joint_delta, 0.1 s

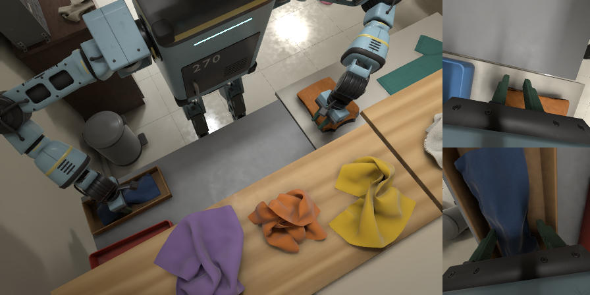R joints 68 92 -104 111 69 -46 -62, 232 -514 35, 0 -1 -100, 100 -1 0, 78. L joints 70 66 -85 120 76 -64 -38, 343 263 107, -1 -26 -97, -100 1 1, 28. Torso joints 499. Base. Camera 610 -234 1045, -35 13 -93, 47 88 -6

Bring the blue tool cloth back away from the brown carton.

R497494498494498505503500 B500500500
